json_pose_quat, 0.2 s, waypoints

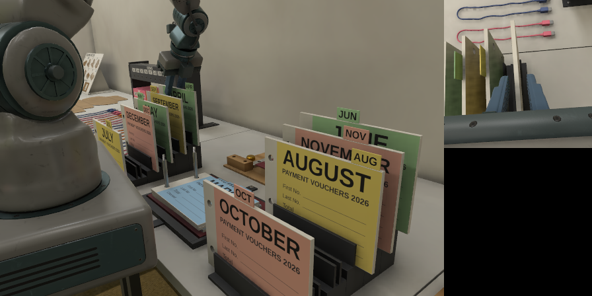R 415 446 215, -7 54 -84, 99 13 0, 25. Base. Camera 73 -509 364, 43 85 -31, 88 -47 -5
{"arm": {"position": [0.415, 0.446, 0.215], "rotation": [0.214, -0.631, -0.722, -0.188], "gripper": 0.025}, "base": [0.000, 0.000, 0.000]}

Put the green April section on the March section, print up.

{"arm": {"position": [0.416, 0.446, 0.212], "rotation": [0.214, -0.631, -0.721, -0.188]}}
